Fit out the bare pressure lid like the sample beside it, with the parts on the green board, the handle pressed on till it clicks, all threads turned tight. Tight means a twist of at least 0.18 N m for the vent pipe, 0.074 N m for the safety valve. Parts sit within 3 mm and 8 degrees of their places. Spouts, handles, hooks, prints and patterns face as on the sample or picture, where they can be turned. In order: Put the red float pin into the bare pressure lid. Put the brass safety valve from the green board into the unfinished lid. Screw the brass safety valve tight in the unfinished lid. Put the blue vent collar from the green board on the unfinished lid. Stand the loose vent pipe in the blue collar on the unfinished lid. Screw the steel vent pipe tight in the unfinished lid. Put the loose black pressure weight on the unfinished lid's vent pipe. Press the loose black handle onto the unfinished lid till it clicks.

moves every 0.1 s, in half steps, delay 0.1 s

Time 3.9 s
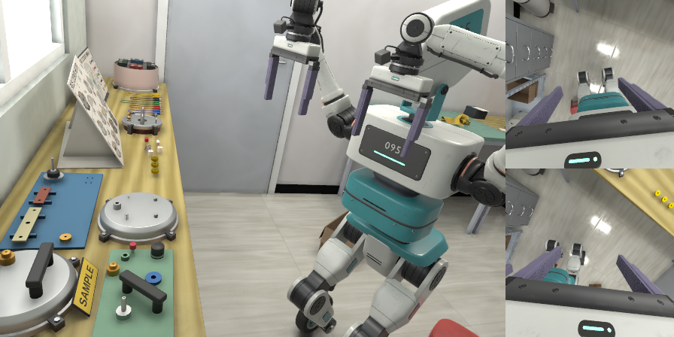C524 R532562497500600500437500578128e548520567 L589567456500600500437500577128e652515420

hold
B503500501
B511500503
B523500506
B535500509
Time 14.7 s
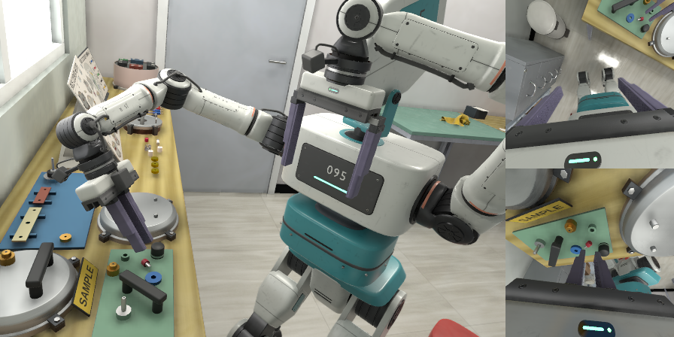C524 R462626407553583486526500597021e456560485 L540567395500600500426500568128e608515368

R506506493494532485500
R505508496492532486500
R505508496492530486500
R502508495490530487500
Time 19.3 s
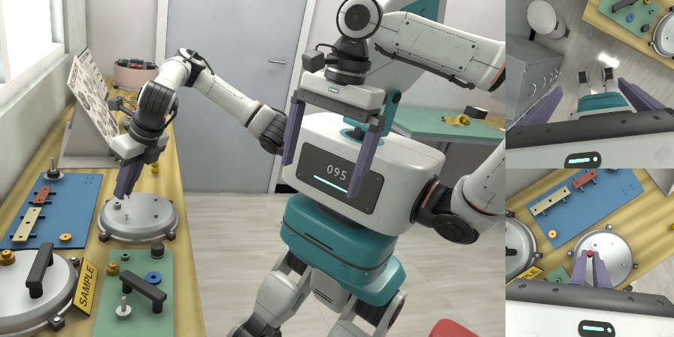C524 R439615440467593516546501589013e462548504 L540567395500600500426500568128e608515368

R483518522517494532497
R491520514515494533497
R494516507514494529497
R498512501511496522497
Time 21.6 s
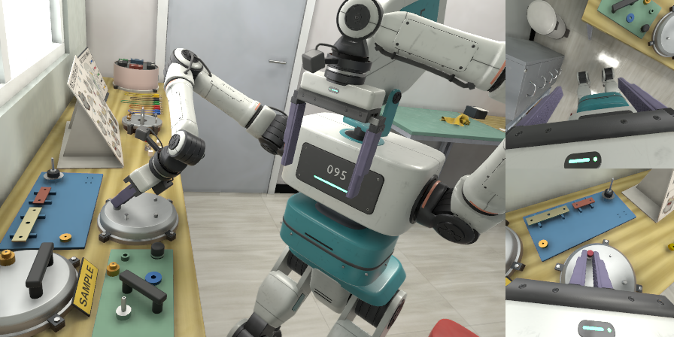C524 R436625445439574526540500592013e461548496 L540566395500600500426500568128e608515368

hold
hold
hold
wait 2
R500488500499496496513
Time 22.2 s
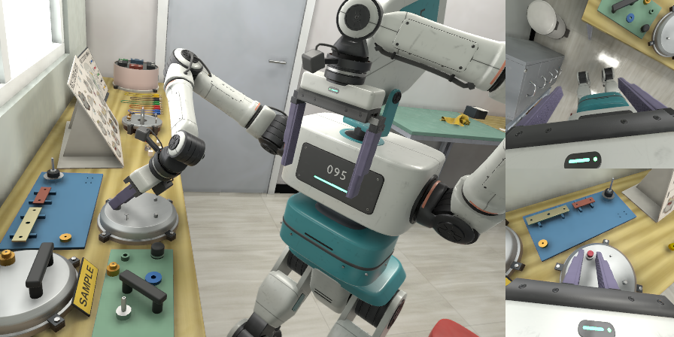C524 R436625445439574526539500592027e461548496 L540567395500600500426500568128e608515368

R502476495496490491500e501508534
R506470483495482487500e498516539
R510472470495478483500
R512480454494476481500
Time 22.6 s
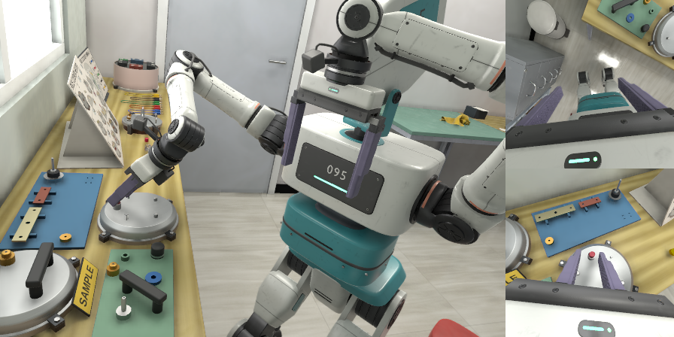C524 R436620443442580518530500595040e461549501 L540567395500600500426500568128e608515368

R515488445494476479500
R518496441496476478500
R518500441498476479500
R517504440498476479500
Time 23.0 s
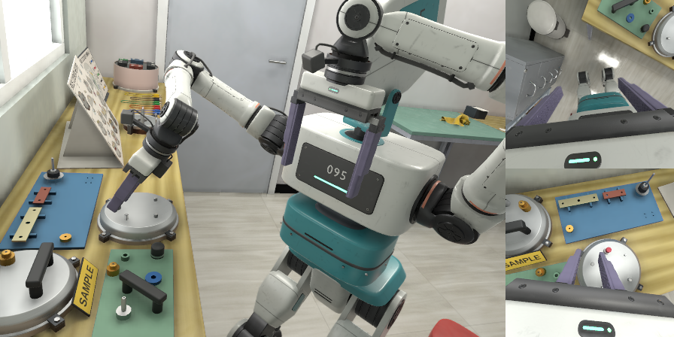C524 R440618431454588506513500599040e461549501 L540566395500600500426500568128e608515368

R515504440498476479500
R516506442498476479500
R516508442501476480500
R516510442501476480500
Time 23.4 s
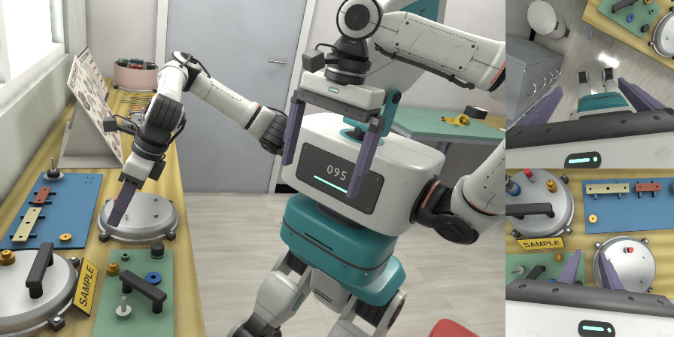C524 R443619418468595499495500600040e460550495 L540567395500600500426500568128e608515368

R516510442503476480500e499502455
R516512444503476480500e500502451
R515514447503476480500
R513516452505476479500
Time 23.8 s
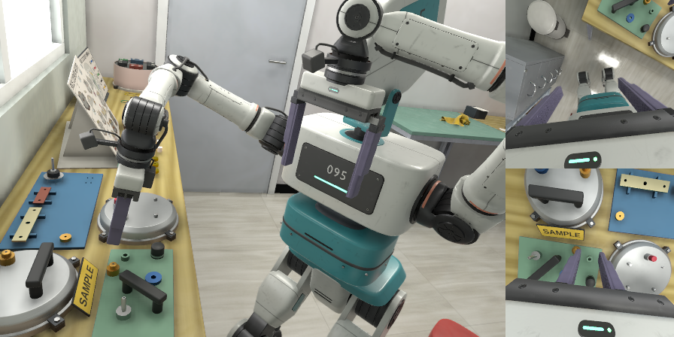C524 R447621406483599497477499597040e460550484 L540566395500600500426500568128e608515368

R511516461505476481500
R507516474505478485500
R503514486504482488500
R500508496503490492500
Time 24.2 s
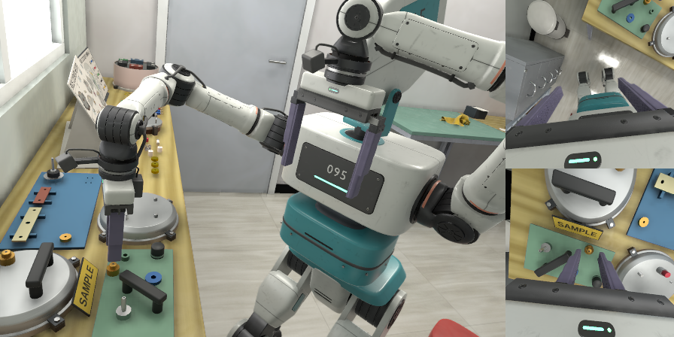C524 R449625398497600499460500592040e460554474 L540567395500600500426500568128e608514368

hold
hold
R500514500
R498530501
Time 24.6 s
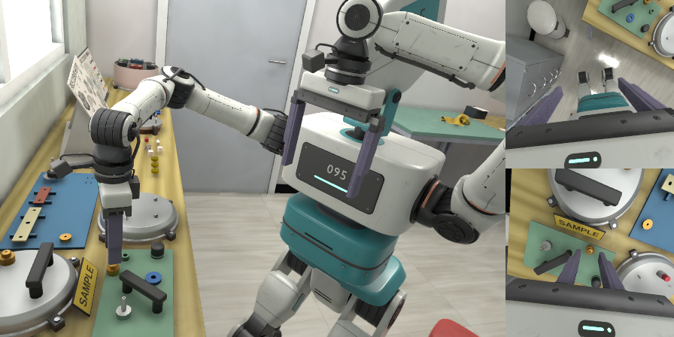C524 R449625398500600500458500591040e460555472 L540566395500600500426500568128e608514368

R498542501
R500544500
R500538500
R501528502
